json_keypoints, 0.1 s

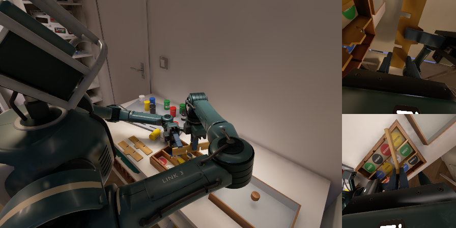R 476 -4 1011, -1 -7 -100, -24 -97 7, 6. L 418 19 1000, -24 -97 -1, -2 -1 100, 37. Base. Camera 127 -414 1500, 42 74 -53, 88 -48 2
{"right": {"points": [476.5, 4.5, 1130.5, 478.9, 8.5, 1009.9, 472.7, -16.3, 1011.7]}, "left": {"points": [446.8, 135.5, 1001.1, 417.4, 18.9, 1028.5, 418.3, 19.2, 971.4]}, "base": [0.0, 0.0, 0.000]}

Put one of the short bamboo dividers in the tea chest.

{"right": {"points": [476.2, 4.7, 1130.3, 478.2, 6.0, 1009.9, 473.2, -13.4, 1011.3]}, "left": {"points": [446.8, 135.5, 1000.9, 417.2, 18.9, 1038.0, 418.5, 19.2, 961.9]}, "base": [-0.2, 0.1, 0.000]}
